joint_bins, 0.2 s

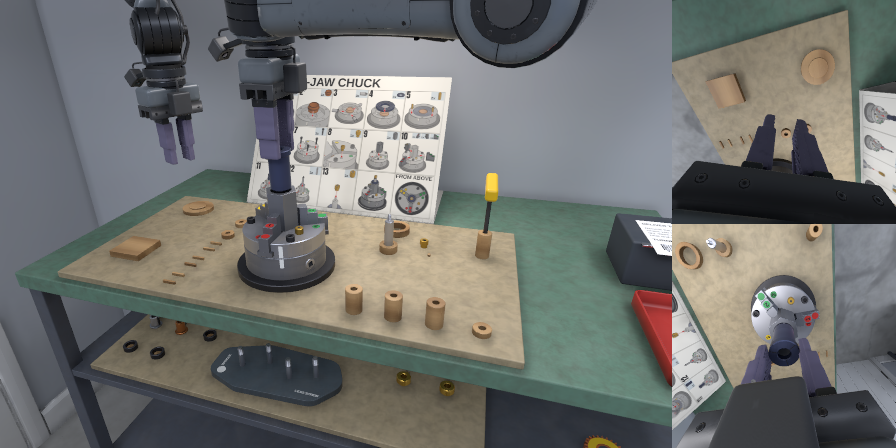R joints 11 0 -76 95 55 -103 111, 254 87 214, 0 0 -100, -100 -2 0, 37. L joints 66 58 -115 103 -47 -22 16, 331 330 160, 0 0 -100, 92 -40 0, 24. Torso joints 786. Base. Camera -302 -206 382, 85 31 -43, 34 -94 -2

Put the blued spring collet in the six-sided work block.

126 128 130 127 128 130 126 0 128 128 128 128 128 128 128 64 128 128 128 128
